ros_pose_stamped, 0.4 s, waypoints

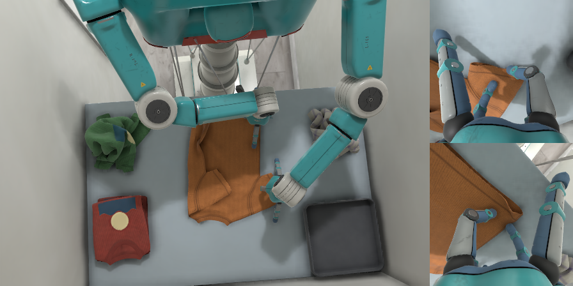R 279 89 813, -1 0 -100, 16 99 0, 27, tips 0 -20 123, 92 0 113, 0 21 123, -96 0 109. L 518 127 813, 0 1 -100, 16 99 1, 27, tips 0 21 123, 92 0 112, 0 -19 122, -96 0 109. Base. Camera 495 -66 1932, -13 1 -99, 10 99 0
right_pose: {position: {x: 0.2788, y: 0.0892, z: 0.8130}, orientation: {x: -0.081, y: -0.997, z: 0.001, w: 0.003}}
right_gripper: {position: 0.0274}
right_thumb: {thumb_x: 0.0000, thumb_y: -0.0202, thumb_z: 0.1226}
right_index: {index_x: 0.0916, index_y: 0.0000, index_z: 0.1125}
right_middle: {middle_x: 0.0000, middle_y: 0.0206, middle_z: 0.1227}
right_ring: {ring_x: -0.0957, ring_y: 0.0000, ring_z: 0.1091}
left_pose: {position: {x: 0.5176, y: 0.1269, z: 0.8127}, orientation: {x: 0.079, y: 0.997, z: 0.003, w: 0.000}}
left_gripper: {position: 0.0268}
left_thumb: {thumb_x: 0.0000, thumb_y: 0.0208, thumb_z: 0.1232}
left_index: {index_x: 0.0917, index_y: 0.0000, index_z: 0.1124}
left_middle: {middle_x: 0.0000, middle_y: -0.0194, middle_z: 0.1222}
left_ring: {ring_x: -0.0958, ring_y: 0.0000, ring_z: 0.1090}
base: {forward: 0.0000, left: 0.0000, turn_left: 0.000}

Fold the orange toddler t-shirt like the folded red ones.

right_pose: {position: {x: 0.2786, y: 0.0860, z: 0.8112}, orientation: {x: -0.081, y: -0.997, z: 0.000, w: 0.004}}
right_gripper: {position: 0.0152}
right_thumb: {thumb_x: 0.0000, thumb_y: -0.0128, thumb_z: 0.1231}
right_index: {index_x: 0.0966, index_y: 0.0000, index_z: 0.1085}
right_middle: {middle_x: 0.0000, middle_y: 0.0130, middle_z: 0.1234}
right_ring: {ring_x: -0.0967, ring_y: 0.0000, ring_z: 0.1085}
left_pose: {position: {x: 0.5169, y: 0.1238, z: 0.8102}, orientation: {x: 0.079, y: 0.997, z: 0.004, w: 0.000}}
left_gripper: {position: 0.0161}
left_thumb: {thumb_x: 0.0000, thumb_y: 0.0129, thumb_z: 0.1231}
left_index: {index_x: 0.0959, index_y: 0.0000, index_z: 0.1085}
left_middle: {middle_x: 0.0000, middle_y: -0.0149, middle_z: 0.1232}
left_ring: {ring_x: -0.0968, ring_y: 0.0000, ring_z: 0.1084}
base: {forward: -0.0001, left: 0.0000, turn_left: 0.000}
